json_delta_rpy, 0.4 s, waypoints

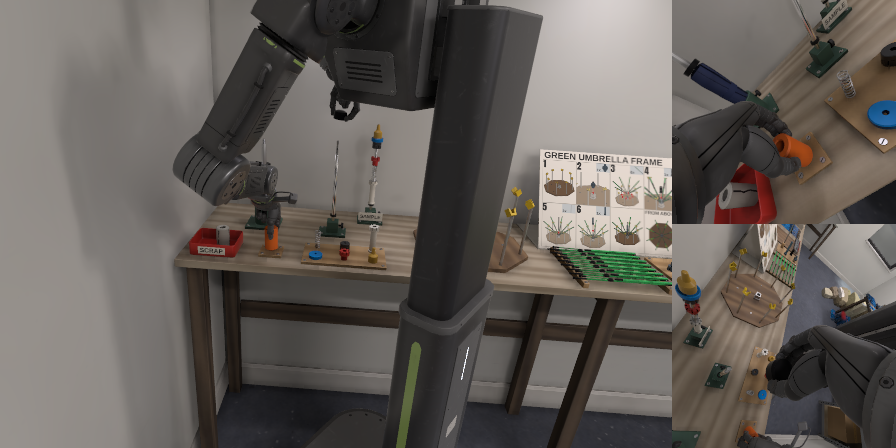R 332 -193 361, 21 6 -98, -94 -27 -22, 27, tips 13 20 104, 21 58 105, 5 60 106, -9 36 47, -18 35 42. L 396 -16 62, 0 0 -100, -59 81 0, 28, tips 13 -18 104, 19 -58 105, 6 -59 105, -8 -34 53, -18 -33 48. Base. Camera -380 720 545, 56 -73 -39, -77 -63 6

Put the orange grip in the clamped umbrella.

{"right": {"position": {"x": -0.4, "y": 0.2, "z": 0.2}, "grip": 0.15, "thumb": {"thumb_x": 0.4, "thumb_y": 12.0, "thumb_z": -2.9}, "index": {"index_x": -0.8, "index_y": -5.0, "index_z": -1.0}, "middle": {"middle_x": -0.1, "middle_y": -7.5, "middle_z": -2.2}, "ring": {"ring_x": -0.2, "ring_y": 0.2, "ring_z": 0.0}, "little": {"little_x": 0.4, "little_y": -0.5, "little_z": 0.4}}, "left": {"position": {"x": -0.7, "y": 0.1, "z": 89.4}, "grip": 0.15, "thumb": {"thumb_x": 0.9, "thumb_y": -14.3, "thumb_z": -3.1}, "index": {"index_x": -0.5, "index_y": 7.4, "index_z": -1.0}, "middle": {"middle_x": -0.7, "middle_y": 9.2, "middle_z": -2.1}, "ring": {"ring_x": 0.0, "ring_y": 0.0, "ring_z": -2.7}, "little": {"little_x": 0.4, "little_y": -0.2, "little_z": -2.6}}, "base": {"forward": 0.1, "left": -0.1, "turn_left": 0.0}}
